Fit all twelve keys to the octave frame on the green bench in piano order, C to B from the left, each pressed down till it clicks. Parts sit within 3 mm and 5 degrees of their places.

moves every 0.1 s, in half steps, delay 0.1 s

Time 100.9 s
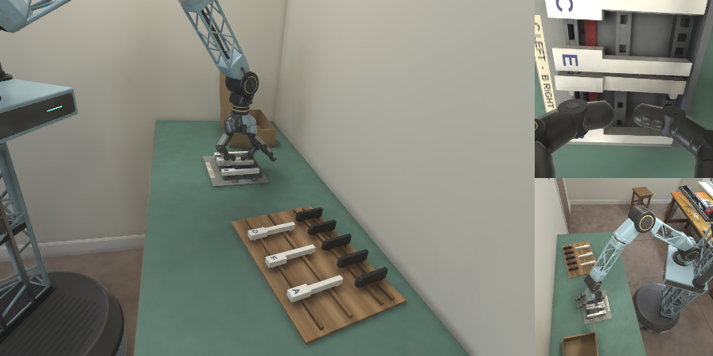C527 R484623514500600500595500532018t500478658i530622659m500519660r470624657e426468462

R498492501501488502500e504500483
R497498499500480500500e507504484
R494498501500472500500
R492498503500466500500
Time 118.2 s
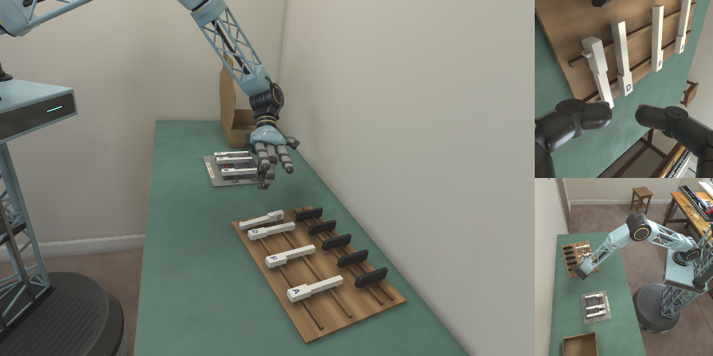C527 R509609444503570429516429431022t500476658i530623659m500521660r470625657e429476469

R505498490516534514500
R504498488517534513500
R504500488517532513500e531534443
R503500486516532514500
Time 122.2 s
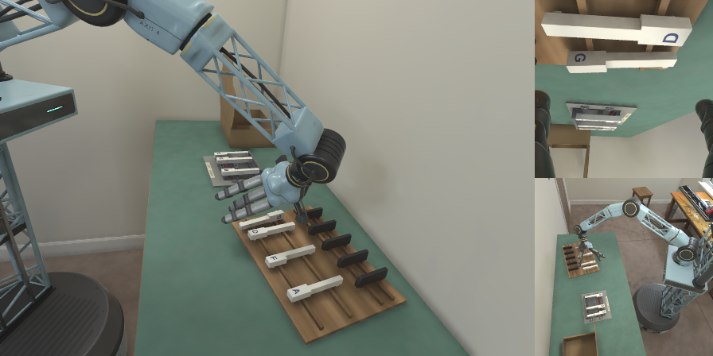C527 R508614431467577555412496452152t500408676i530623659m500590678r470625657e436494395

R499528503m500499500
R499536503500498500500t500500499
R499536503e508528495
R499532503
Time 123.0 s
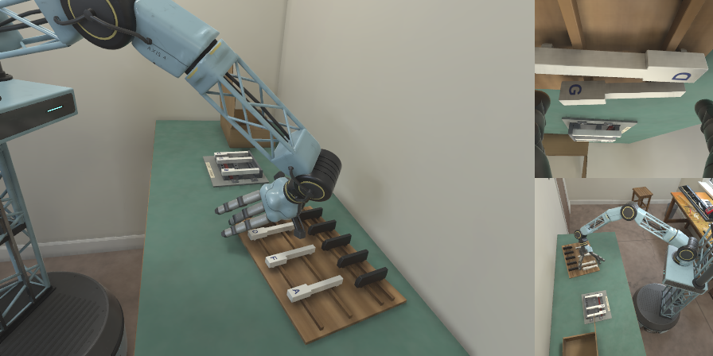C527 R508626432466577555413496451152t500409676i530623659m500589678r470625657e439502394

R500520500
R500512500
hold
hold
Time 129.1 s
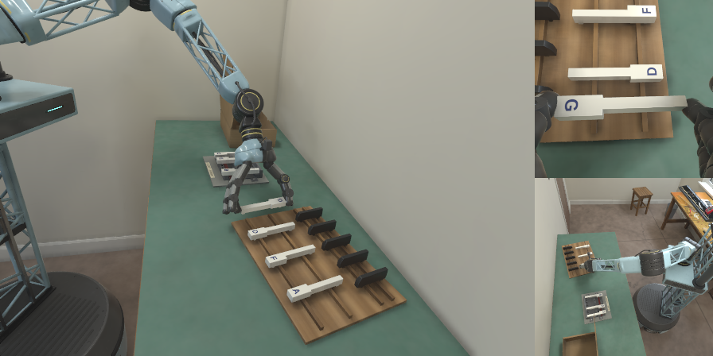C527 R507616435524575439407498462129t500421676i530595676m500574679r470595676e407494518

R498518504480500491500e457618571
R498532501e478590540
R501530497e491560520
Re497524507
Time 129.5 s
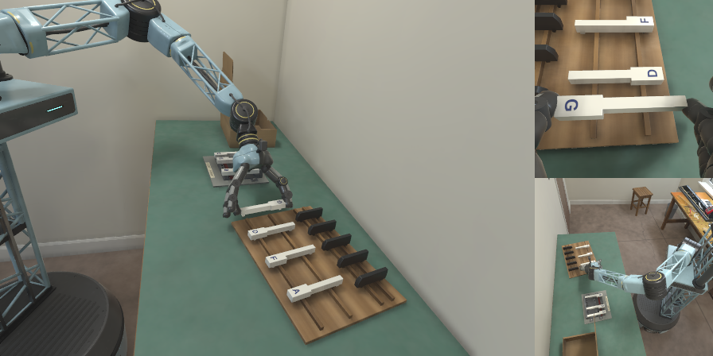C527 R507620436528565429407499463129t500421676i530595676m500574679r470595676e399516532

R498502501
hold
hold
R501508497
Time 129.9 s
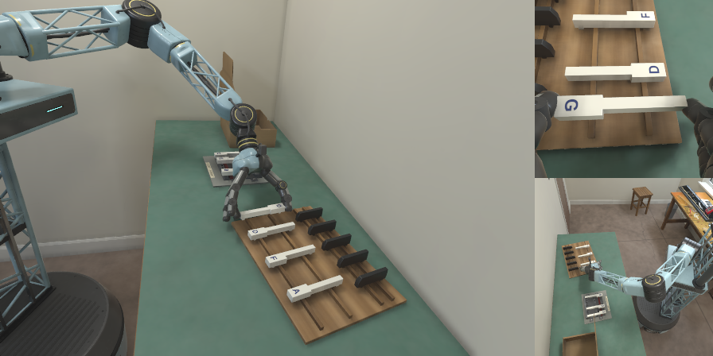C527 R507621436528565429407499463129t500421676i530595676m500574679r470595676e399519533

R502518496499500498500e502528503
R502522496e499534506
R502520499e499532506
R501514497e498524504
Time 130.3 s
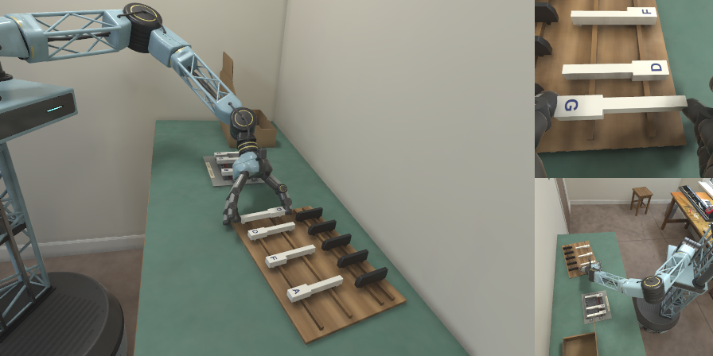C527 R507625436528564429407499463129t500421676i530595676m500574679r470595676e399524534

R499512498e498520504
R499512498e498522504
R500512500m500477502e498520504
R499514498t500508502m500489502e498522504
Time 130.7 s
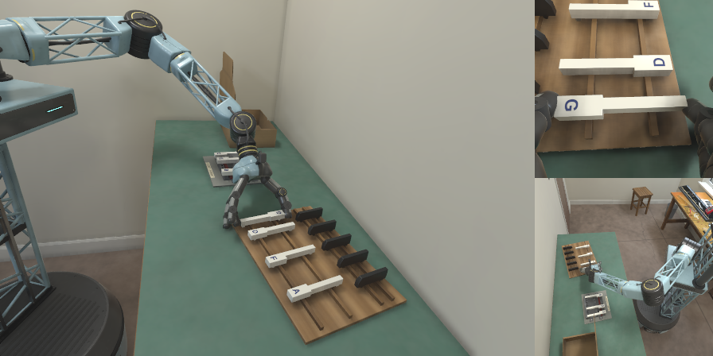C527 R508627436528564429407499463129t500421676i530595676m500574679r470596676e398528535

Rt500499500m500500501
Rm500501500
Rt500499500
Rm500501500
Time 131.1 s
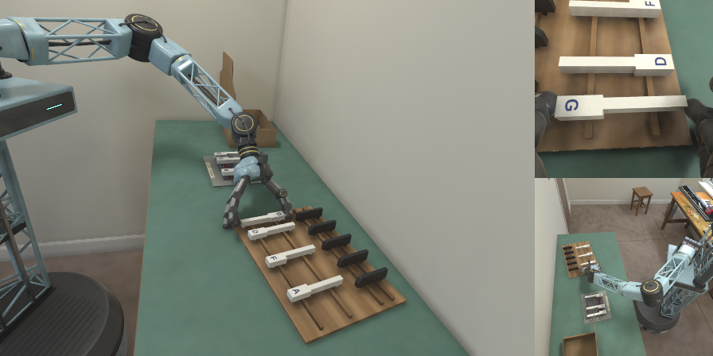C527 R508628436527564428407497462133t500420676i530595676m500576679r470596676e398531535

Rt500499500
Rt500495501i500504498m500506500r500503499
Rt500491501i500515492m500510500r500514492
Rt500492501i500517491m500511500r500524486
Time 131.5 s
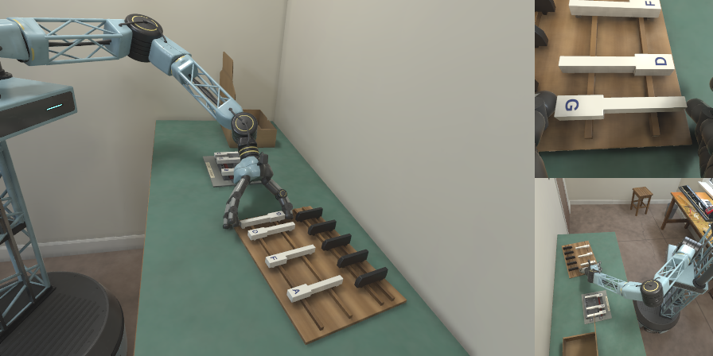C527 R508628436527564428407496462140t500416676i530597675m500580679r470596675e398531535

Rt500495500i500516490r500520488
Ri500515489r500523482
Ri500513490r500512489
Rr500506494
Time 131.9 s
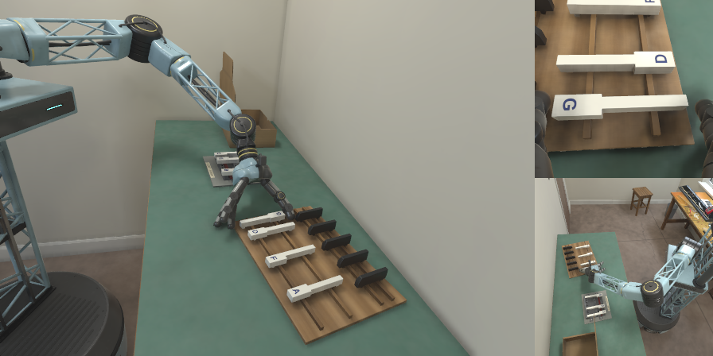C527 R507629435528564429407499463152t500409676i530617663m500589678r470623659e398531535

Ri500505496r500499500e497506502
Re493512504
Rr500500501e494516506
R500490500r500500501
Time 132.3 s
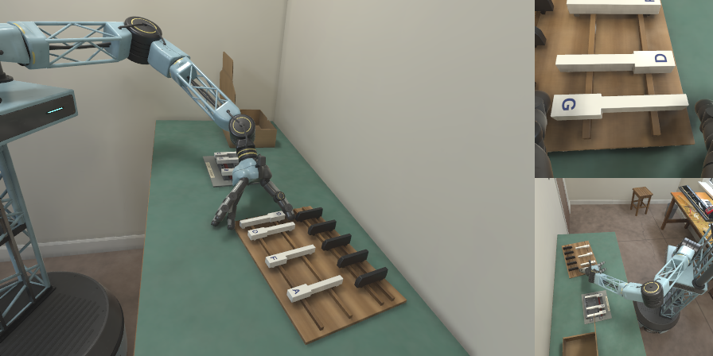C527 R507629435528564429407499463152t500409676i530624657m500589679r470624656e397533535

R500482500r500500501e493502504
R500474500e489506509
R500462500e486492508
R500460500e495484503
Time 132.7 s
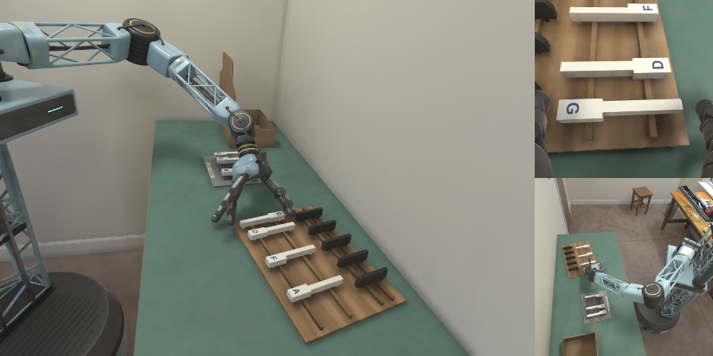C527 R508624436528564429407499463152t500409676i530624657m500589679r470624658e396534537

R499474498
R502480499
R499494498
hold
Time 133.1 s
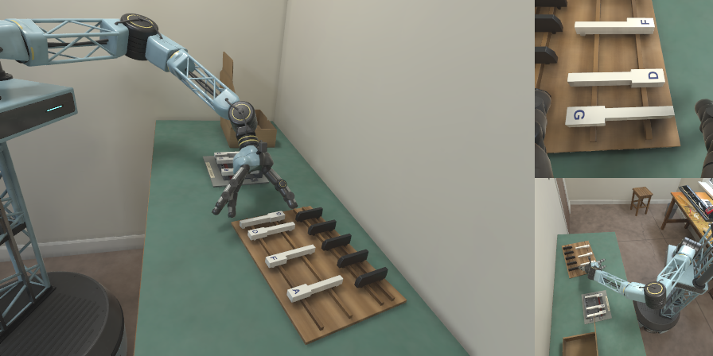C527 R507619435528564429407500463152t500409676i530624657m500589679r470623658e394530537

hold
R500498500
R499488498
R499476498
R500460500
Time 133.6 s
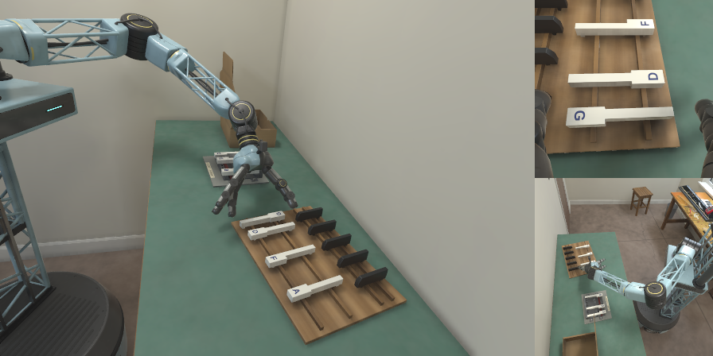C527 R507618435528564429407499463152t500409676i530624657m500589679r470623658e394530538

R500454500501500502500t500501500
R500466500503492505500t500505500m500496500
R499486498505482508500t500508500m500492500
R498494497506478510500t500510499m500490499
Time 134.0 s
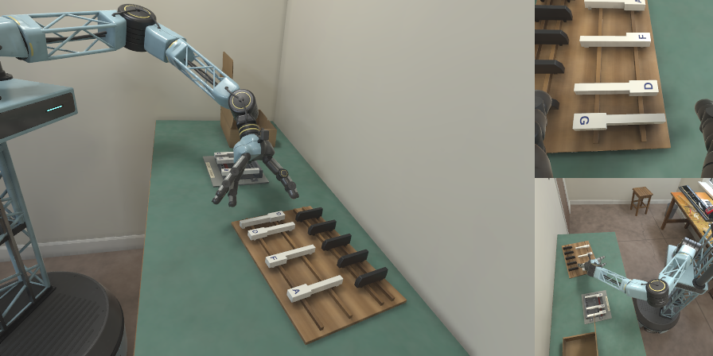C527 R507610436529565430408498460152t500411676i530624657m500588679r470623658e394522537

R498498497507478512500t500510499m500490499
R498498497507478512500t500508499m500490499
R498498497509478511500t500507500m500490500
R495496496509478511500t500506500m500490500
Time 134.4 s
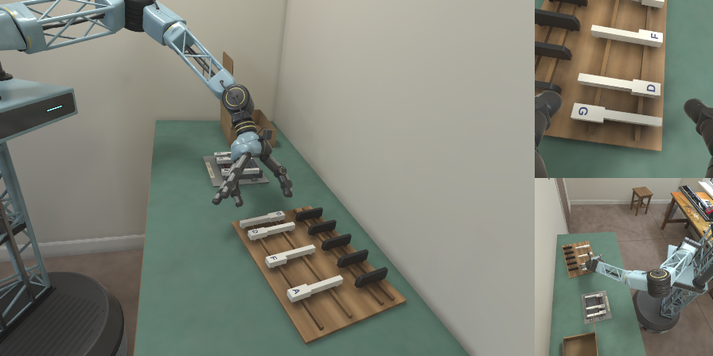C527 R507610435534571439417493445129t500423676i530624657m500575678r470623658e397505531

R498496497509476511500t500506500m500489500
R498498497509476511500t500507500m500489500
R499498498509478511500t500508500m500488500
R498498497509478511500t500508500m500488500
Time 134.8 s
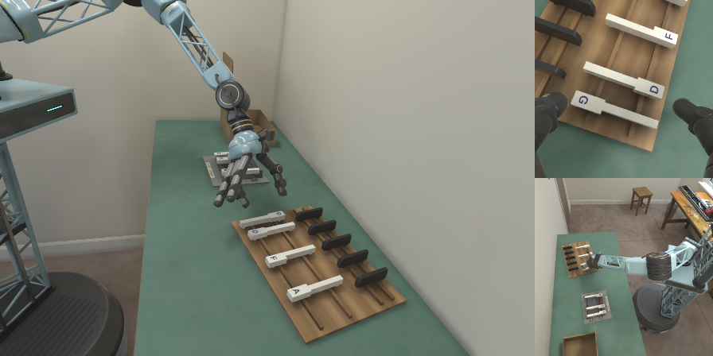C527 R507610435538578449428490431109t500429676i530624657m500562678r470623658e402486519

R498496497509476511500t500508500m500488500
R500496496509478511500t500508500m500488500
R500496496507478512500t500509500m500488500
R499498498507476512500t500509500m500488500
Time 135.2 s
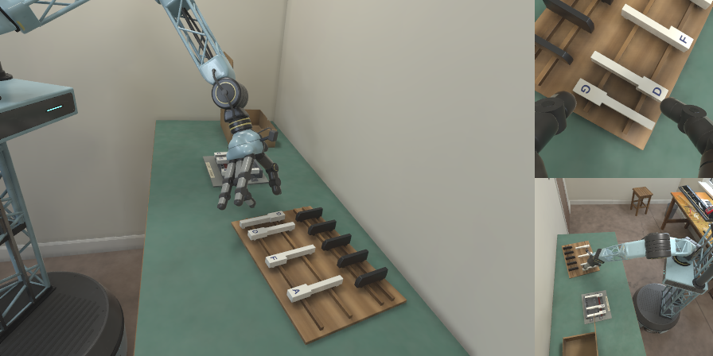C527 R506609434539583460442489419087t500438676i530624657m500548678r470623658e407471503

R499496498509476511500t500510500m500488500
R500496496510478513500t500509500m500488500
R500498496507478512500t500510500m500488500
R501498497503478512500t500511500m500488500
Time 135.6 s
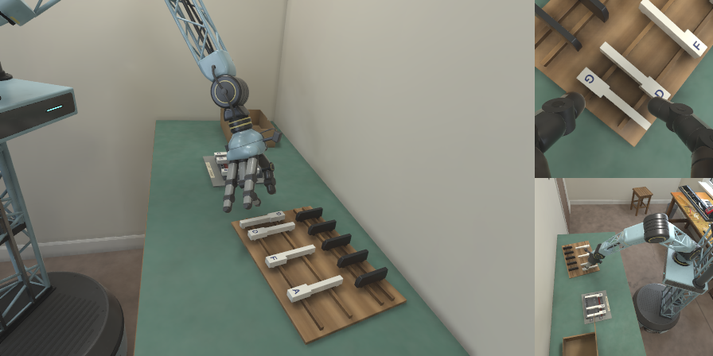C527 R506609434537588471458489410063t500448676i530624657m500534678r470623658e411460485

R499498498501476513500t500512500m500495500
R499498498500476514500t500512500m500495500
R500498496497478514500t500512500m500497500
R499500498497478514500t500512500
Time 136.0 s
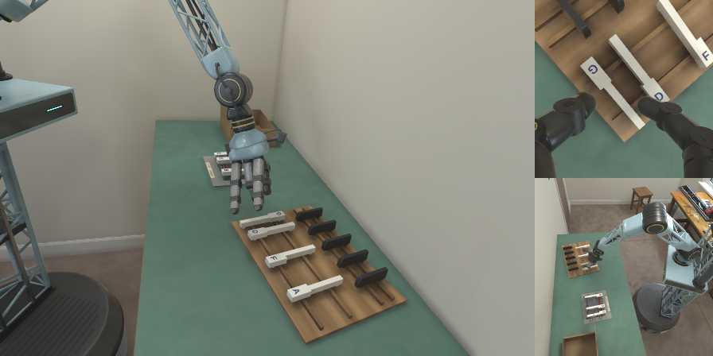C527 R506609434532592478476486404041t500460676i530624657m500524678r470623658e413456474

R498500501499478513500t500513500
R500500496499478513500t500503499m500496499r500501499
R501498497497476514500t500506498i500496503m500489497r500498501
R500498500497476514500t500503500i500500499m500501500r500501499
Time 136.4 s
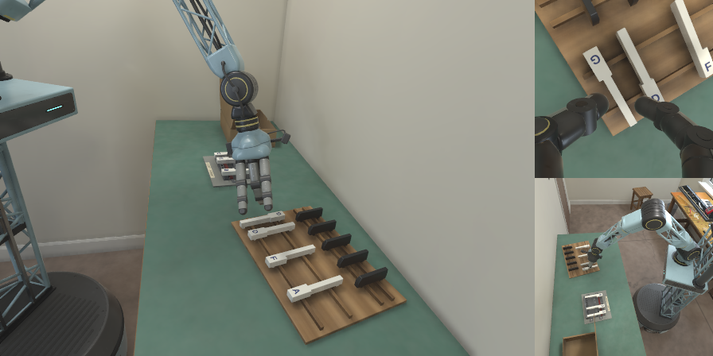C527 R505609434527594481494482402026t500472676i530624657m500521678r470623658e414456468

R498500501497478514500t500504499i500501500m500499499
R500498496497478514500t500502501i500503498m500506502r500503497e508500471
R502498499497478514500i500502499r500505496
R499500498499478513500m500503501
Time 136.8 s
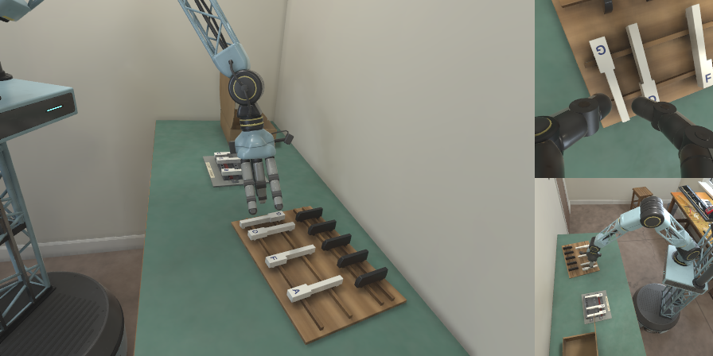C527 R505609434520596482513479403020t500475675i530624657m500519677r470621660e416456463

R498500501499476513500
R501498497497476514500
R500500500497478514500
R500508500497482511500
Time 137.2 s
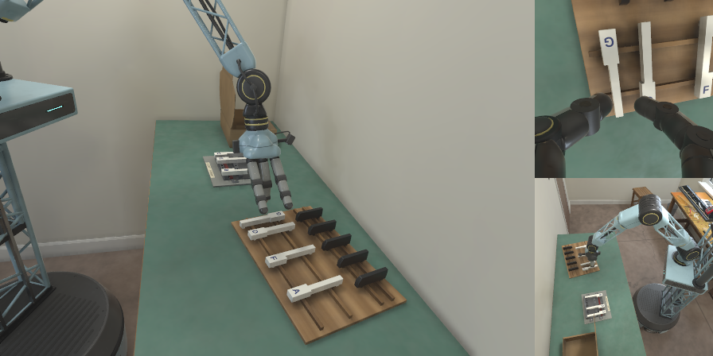C527 R505609433513598483532480407023t500476676i530625657m500521678r470623658e418456459

R499520498498486508500
R499534498499492506500
R500542500
R500536500
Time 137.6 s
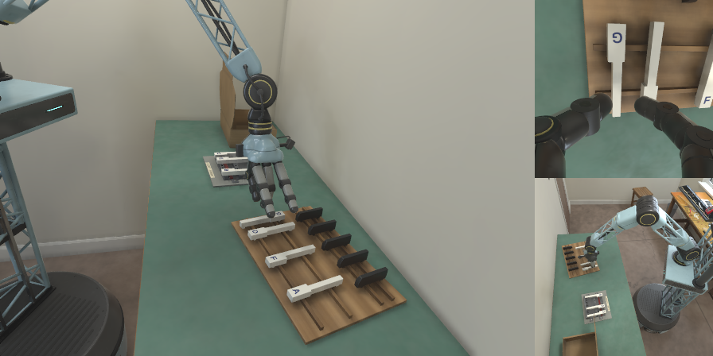C527 R505613433508598483543481412023t500476676i530625657m500521678r470623658e421460458

R499526498
R500512500
R500504500
hold
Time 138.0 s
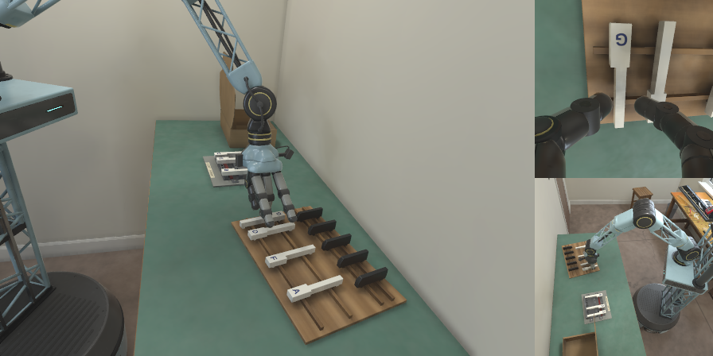C527 R505619433508598483543481412023t500476676i530625657m500521678r470623658e424463458

hold
R501514497
R500528496
R501536497
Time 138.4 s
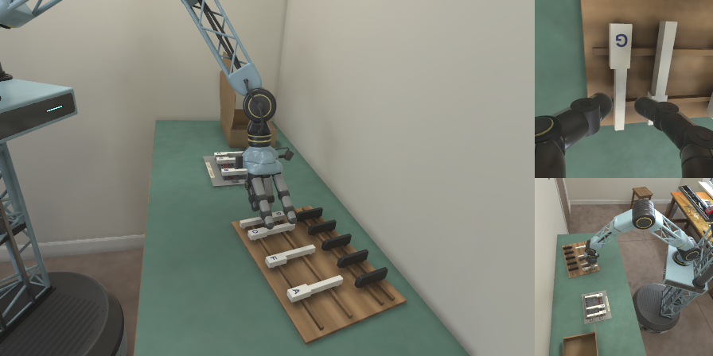C527 R505621433508598483543481412023t500476676i530625657m500521678r470623658e424464458

R502528499
R500516500
hold
hold
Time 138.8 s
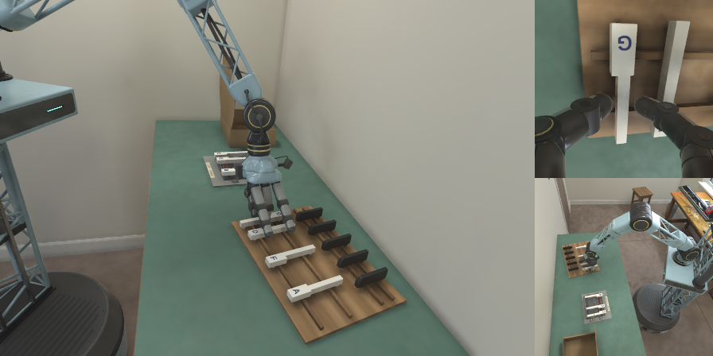C527 R505626433508598483543481412023t500476676i530625657m500521678r470623658e427468458

Rt500502500m500498500r500501499
R500500500t500506500m500495500
hold
Rt500506500m500495500r500502498
Rt500506500m500495500
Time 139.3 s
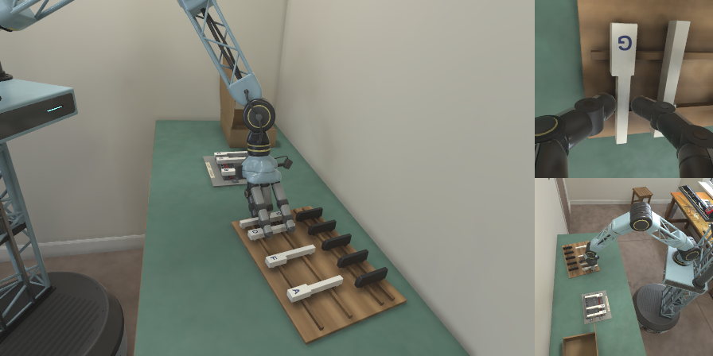C527 R505626433508598483543481412014t500480676i530625657m500517678r470622659e427468458

Rt500506500m500495500
Rt500503498m500495498
Rt500509495i500497503m500484493r500499500
Rt500516492i500493506m500474487r500496504
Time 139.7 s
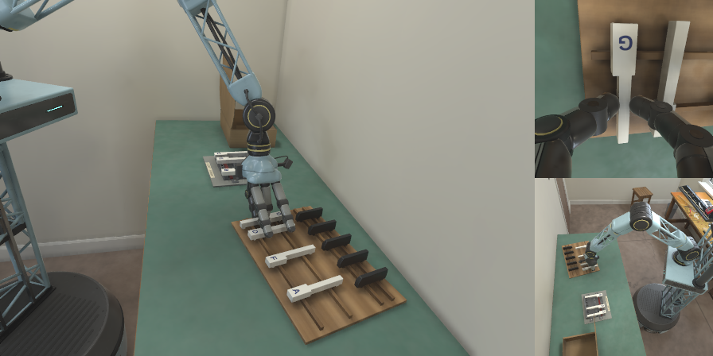C527 R505626433508598483543481412009t500483676i530625657m500515678r470622659e427468458

Rt500519492i500491508m500472486r500493506
R500498500t500518492i500492507r500493505
R500484500i500492506r500493505
R500470500i500492506r500493505
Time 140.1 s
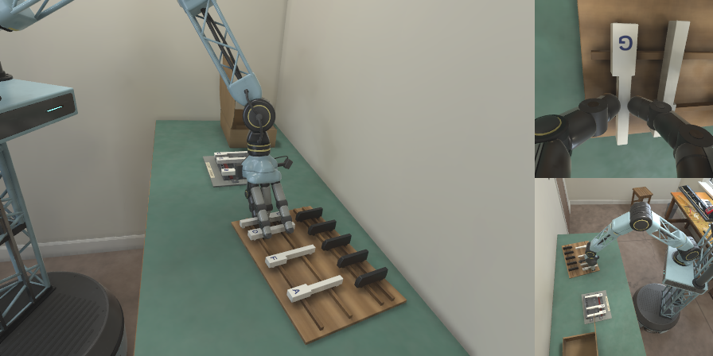C527 R505626433508598483543481412007t500484675i530616665m500514677r470613666e427468458

R499464498i500494504r500493505
R499468498500498500500i500495504r500494504
R500480500i500497502r500497502
Ri500497502r500500499
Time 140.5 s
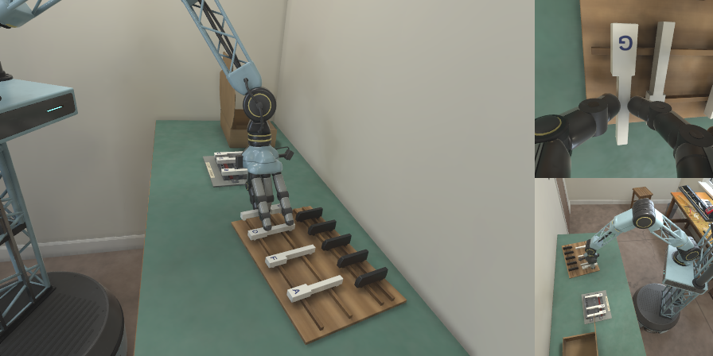C527 R505619433509598483544481412007t500484675i530608670m500514677r470606672e424464458

Rr500500499
Rr500499501
R498498501r500494503
R499484506
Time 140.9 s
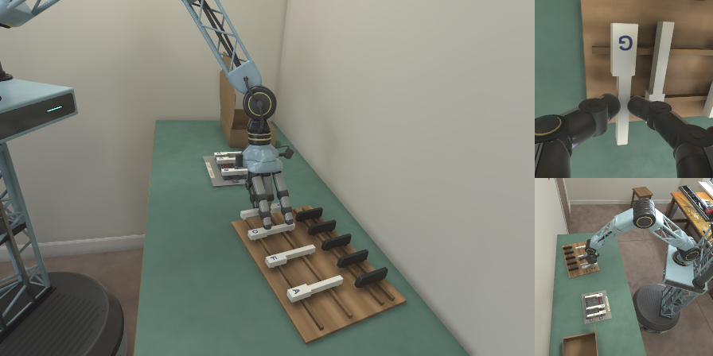C527 R505619433509598483544481412007t500484675i530606672m500514677r470606671e424463457

R497470511500498500500r500499500
R496470512500488500500r500498501
R495480515500476500500r500496502
R494488518500468500500r500496502
